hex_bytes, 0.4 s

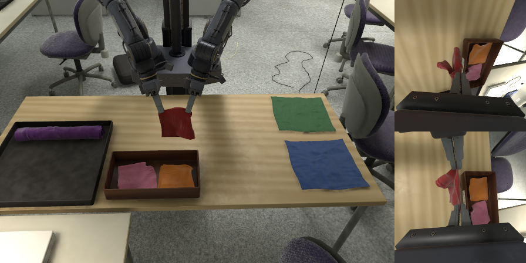R -131 726 930, 30 90 -32, 2 -34 -94, 4. L -24 727 933, -29 90 -34, 2 -34 -94, 2. Base. Camera 927, 1 67 74, 100 -1 0

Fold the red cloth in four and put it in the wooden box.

8099F18BD6AF800786F1A8679E98976A17FD86FFFF800800800
